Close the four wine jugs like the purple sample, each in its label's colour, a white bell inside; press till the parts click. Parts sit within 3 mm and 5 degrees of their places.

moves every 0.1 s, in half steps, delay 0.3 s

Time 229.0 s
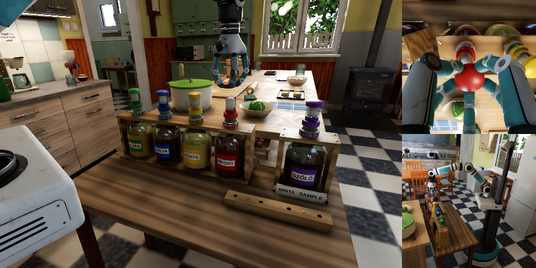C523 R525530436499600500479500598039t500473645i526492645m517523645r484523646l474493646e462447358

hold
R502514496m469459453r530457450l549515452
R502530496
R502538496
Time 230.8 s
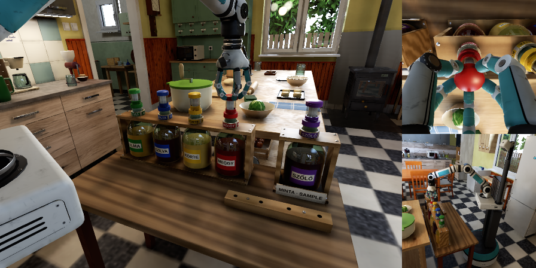C523 R527541436500600500479500598040t500473645i527492646m516523646r483523646l474492646e464451360

Rt500498500i501499500m501501500r499502500l498500500
R500500496t500493500i506497500m504505500r495507500l492498500
Rt500487501i511496500m507509500r493510500l487496500
Rt500487501i513495500m508510500r493510500l487495500
Rt500489501i511496500m507509500r494509500l490496500
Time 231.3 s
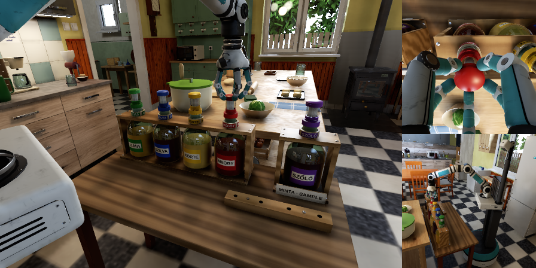C523 R527541436500600500479500598047t500469645i530491646m518526646r481525647l471491646e464451360

Rt500495500
Rr498503500l497499500
hold
hold
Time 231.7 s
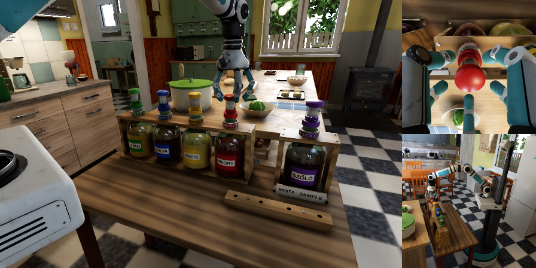C523 R527541436500600500479500598075t500454647i543486646m526537646r473536647l457486647e464451360

hold
R499502497
R499520497
R499542497
R499564497
R501574498
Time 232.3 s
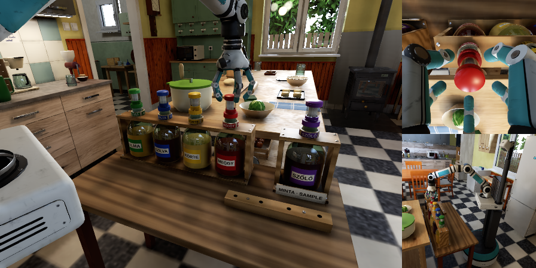C523 R527541436500600500479500598078t500454646i545485646m528538646r472538647l456485647e464451360

R499570497
R499558497
R499550497
R499546497
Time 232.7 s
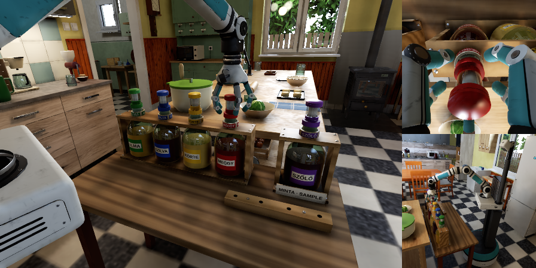C523 R527555436500600500479500598078t500454646i545485646m528538646r472538647l456485647e466455363

R500542496
R500546496
R500510496
R498474495
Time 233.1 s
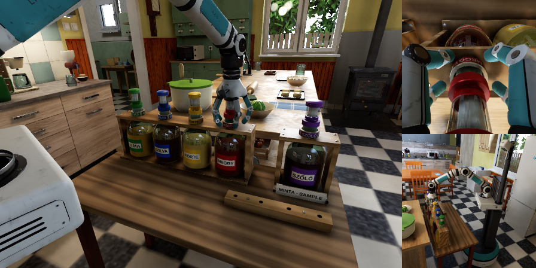C523 R527564437501600501479499598078t500454646i545485646m528538646r472538647l456485647e468458365

R500468496
hold
hold
hold
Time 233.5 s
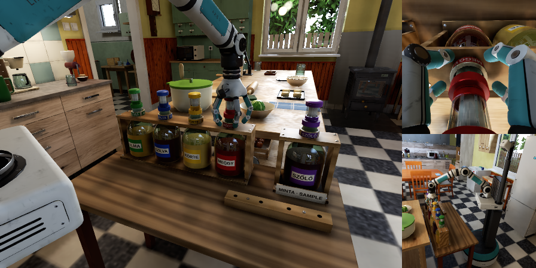C523 R527563437500600500479500598078t500454646i545485646m528538646r472538647l456485647e468458365

hold
hold
R499472497
R499446497
R501422498
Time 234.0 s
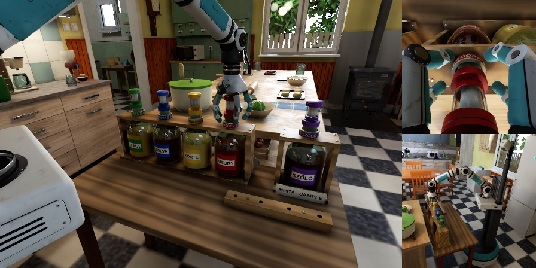C523 R527560436500600500479500598078t500454646i545485646m528538646r472538647l456485647e467456364

R500412496
R500412496
R497420492
R486432472
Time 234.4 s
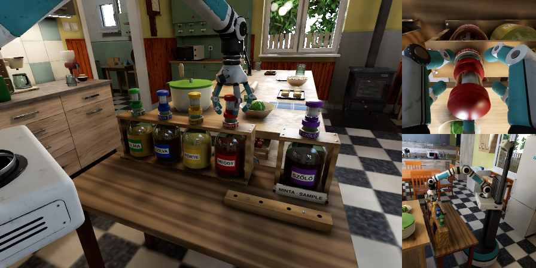C523 R527550436500600500479500598078t500454646i545485646m528538646r472538647l456485647e466453362

R473444447
R465464424
R463484414
R464494412
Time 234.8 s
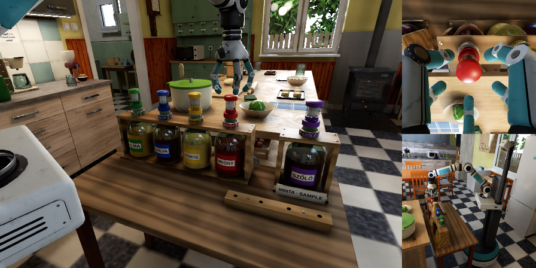C523 R525533434500600500479500598078t500454646i545485646m528538646r472538647l456485647e462446357

R466496413
R470498419
R475498428
R480498446
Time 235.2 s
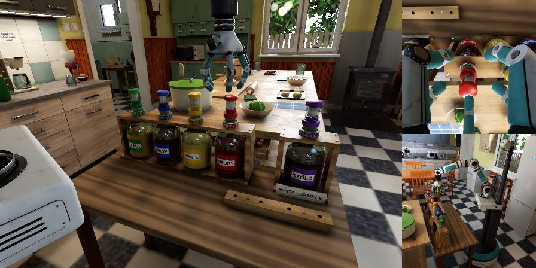C523 R517528417500600501479500598078t500454646i545485646m528538646r472538647l456485647e453434344

R486498461
R494500480
R497498492
R499498497
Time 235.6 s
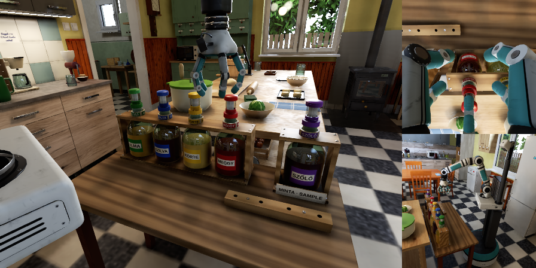C523 R512528402500600501479499598078t500454646i545485646m528538646r472538647l456485647e446427334

hold
hold
hold
hold
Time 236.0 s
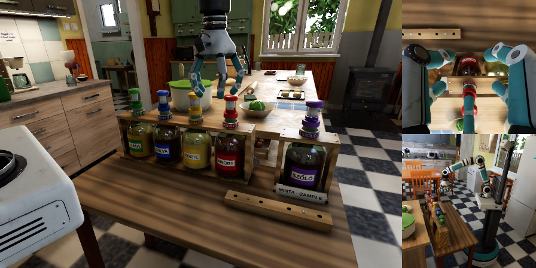C523 R511528400500600500479500598078t500454646i545485646m528538646r472538647l456485647e445427332

hold
hold
hold
hold
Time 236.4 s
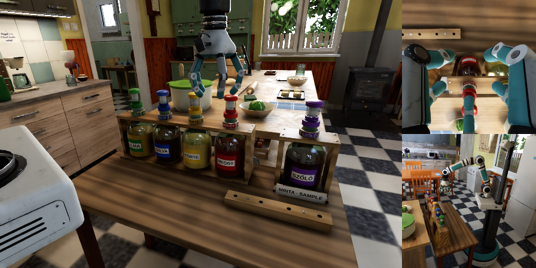C523 R511528400500600500479500598078t500454646i545485646m528538646r472538647l456485647e445427332

hold
hold
hold
hold
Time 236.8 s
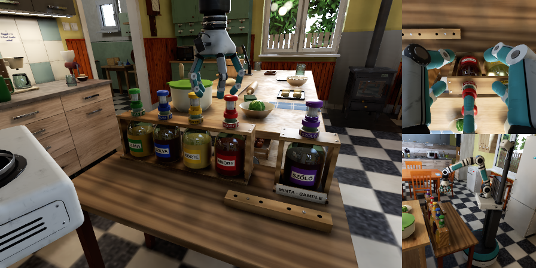C523 R511528400500600500479500598078t500454646i545485646m528538646r472538647l456485647e445427332

done
